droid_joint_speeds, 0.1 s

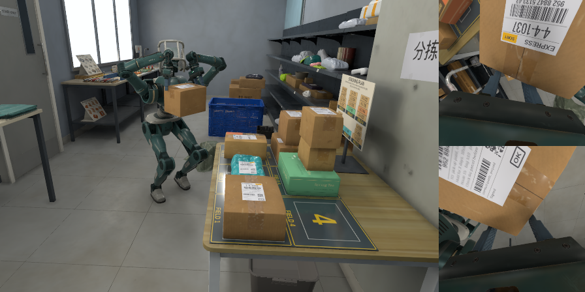R joints 140 46 -103 99 128 -112 4, 367 -227 1029, -5 -6 -100, 78 -63 0, 68. L joints 131 12 -88 91 108 -102 -3, 408 6 1028, 36 11 -93, -92 -12 -37, 44. Torso joints 186. Base. Camera 2043 -1133 1307, -73 59 -34, 62 78 3

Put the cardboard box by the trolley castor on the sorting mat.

[0.01, 0.03, 0.00, 0.02, 0.00, 0.00, 0.00, 0.52, 0.01, -0.02, 0.00, -0.01, 0.00, -0.01, 0.01, 0.60, 0.000, 0.158, -0.082, -0.08]
